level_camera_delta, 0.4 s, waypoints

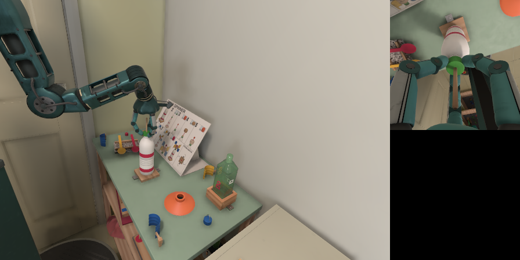R -163 366 703, -1 100 0, -24 0 -97, 24, tips 0 -21 152, 18 11 152, -17 10 151. Base. Camera 587, 5 43 90, 99 -11 0

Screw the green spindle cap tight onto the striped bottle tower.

R500500500500574499485t500518490i476487485m522488487 B500500500
